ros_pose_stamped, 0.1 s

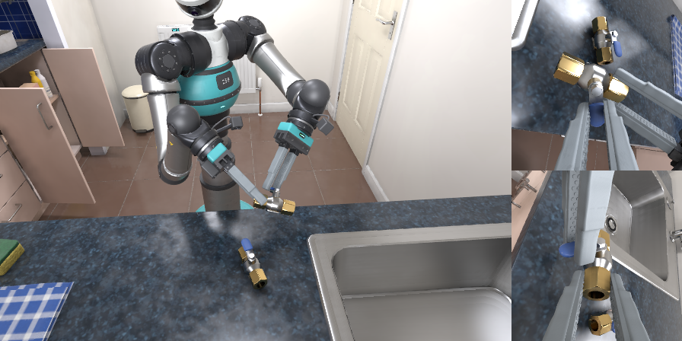R 460 -273 84, 80 13 -58, 57 -45 69, 26. L 456 -229 87, 8 -76 -65, -36 -63 69, 14. Camera 774 -629 523, -53 59 -61, 75 66 -2
right_pose: {position: {x: 0.4597, y: -0.2735, z: 0.0844}, orientation: {x: 0.742, y: 0.490, z: 0.417, w: 0.188}}
right_gripper: {position: 0.0257}
left_pose: {position: {x: 0.4556, y: -0.2286, z: 0.0870}, orientation: {x: 0.895, y: -0.151, z: 0.116, w: 0.403}}
left_gripper: {position: 0.0142}

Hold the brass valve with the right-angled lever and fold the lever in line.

right_pose: {position: {x: 0.4599, y: -0.2720, z: 0.0843}, orientation: {x: 0.742, y: 0.486, z: 0.422, w: 0.189}}
right_gripper: {position: 0.0000}
left_pose: {position: {x: 0.4530, y: -0.2336, z: 0.0907}, orientation: {x: 0.897, y: -0.072, z: 0.087, w: 0.427}}
left_gripper: {position: 0.0000}
